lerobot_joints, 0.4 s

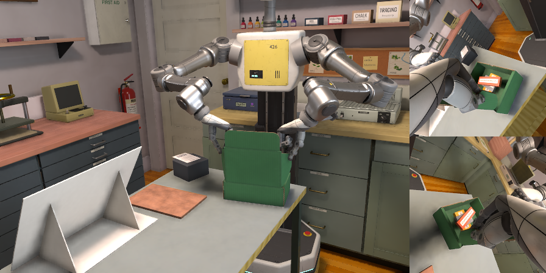R joints 67 38 -63 89 105 -64 -72, 646 -22 185, 19 13 -97, -52 85 2, 0, tips 18 44 132, 25 56 135, 7 58 134, -12 62 129. L joints 46 52 -39 95 102 -78 -79, 630 223 184, 20 -11 -97, 42 91 -2, 0, tips 17 -43 133, 18 -55 135, 7 -48 68, -11 -46 60. Torso joints 836. Base. Camera 1818 476 637, -86 -42 -30, -42 91 -5
{"right_j1.pos": 66.7, "right_j2.pos": 38.0, "right_j3.pos": -63.3, "right_j4.pos": 88.7, "right_j5.pos": 105.2, "right_j6.pos": -63.6, "right_j7.pos": -71.8, "right_grip.pos": 0, "right_thumb_x.pos": 17.6, "right_thumb_y.pos": 44.0, "right_thumb_z.pos": 132.5, "right_index_x.pos": 24.9, "right_index_y.pos": 56.4, "right_index_z.pos": 134.5, "right_middle_x.pos": 6.9, "right_middle_y.pos": 57.8, "right_middle_z.pos": 133.8, "right_ring_x.pos": -11.7, "right_ring_y.pos": 62.5, "right_ring_z.pos": 129.4, "left_j1.pos": 46.5, "left_j2.pos": 52.3, "left_j3.pos": -39.0, "left_j4.pos": 95.4, "left_j5.pos": 102.3, "left_j6.pos": -78.3, "left_j7.pos": -78.5, "left_grip.pos": 0, "left_thumb_x.pos": 17.4, "left_thumb_y.pos": -42.5, "left_thumb_z.pos": 132.5, "left_index_x.pos": 18.1, "left_index_y.pos": -54.7, "left_index_z.pos": 134.9, "left_middle_x.pos": 6.6, "left_middle_y.pos": -48.4, "left_middle_z.pos": 67.7, "left_ring_x.pos": -11.2, "left_ring_y.pos": -46.1, "left_ring_z.pos": 60.1, "t1.pos": 836.1, "forward.pos": 0.0, "left.pos": 0.0, "turn_left.pos": 0.0}

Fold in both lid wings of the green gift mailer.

{"right_j1.pos": 66.4, "right_j2.pos": 40.4, "right_j3.pos": -68.1, "right_j4.pos": 98.1, "right_j5.pos": 91.6, "right_j6.pos": -51.2, "right_j7.pos": -45.5, "right_grip.pos": 0, "right_thumb_x.pos": 19.6, "right_thumb_y.pos": 77.9, "right_thumb_z.pos": 113.5, "right_index_x.pos": 20.2, "right_index_y.pos": 34.4, "right_index_z.pos": 123.0, "right_middle_x.pos": 6.1, "right_middle_y.pos": 49.2, "right_middle_z.pos": 129.1, "right_ring_x.pos": -11.7, "right_ring_y.pos": 59.6, "right_ring_z.pos": 129.4, "left_j1.pos": 43.0, "left_j2.pos": 53.9, "left_j3.pos": -39.6, "left_j4.pos": 104.6, "left_j5.pos": 92.0, "left_j6.pos": -67.3, "left_j7.pos": -57.3, "left_grip.pos": 0, "left_thumb_x.pos": 21.4, "left_thumb_y.pos": -78.5, "left_thumb_z.pos": 112.5, "left_index_x.pos": 26.4, "left_index_y.pos": -15.9, "left_index_z.pos": 109.5, "left_middle_x.pos": 6.6, "left_middle_y.pos": -48.1, "left_middle_z.pos": 68.2, "left_ring_x.pos": -11.2, "left_ring_y.pos": -46.8, "left_ring_z.pos": 60.2, "t1.pos": 835.8, "forward.pos": 0.0, "left.pos": -0.1, "turn_left.pos": 0.0}
